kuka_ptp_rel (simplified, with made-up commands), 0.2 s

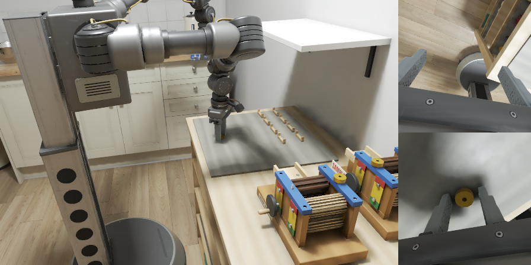R joints 92 10 -119 104 -62 -5 46, 455 -93 26, 0 0 -100, -69 -72 0, 41. L joints 118 34 -125 97 -69 21 149, 552 310 220, 0 0 -100, 0 -100 0, 110. Torso joints 742. Base. Camera 68 -1049 575, 27 85 -46, 95 -32 -5

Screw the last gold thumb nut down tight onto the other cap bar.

R: PTP_REL {A1 -0.02, A2 0.18, A3 0.08, A4 -0.02, A5 0.16, A6 0.08, A7 -0.22}
L: PTP_REL {A1 -0.03, A2 -0.04, A3 -0.02, A4 -0.09, A5 0.01, A6 0.03, A7 -0.05}
